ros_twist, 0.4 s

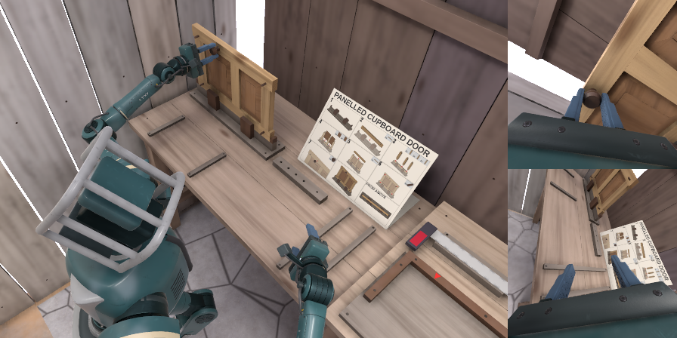R 462 10 224, 16 87 -46, 53 32 79, 67. L 346 782 322, 88 48 0, 14 -27 -95, 30. Base. Camera 206 -525 1170, 14 64 -75, 98 -21 1

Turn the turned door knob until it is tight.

right_twist: {linear: {x: 0.000, y: 0.000, z: 0.000}, angular: {x: 0.00, y: 0.00, z: 0.00}}
right_gripper: {position: 0.067}
left_twist: {linear: {x: 0.001, y: 0.001, z: 0.001}, angular: {x: 1.75, y: 0.98, z: -0.01}}
left_gripper: {position: 0.021}
cmd_vel: {linear: {x: 0.000, y: 0.000}, angular: {z: 0.000}}
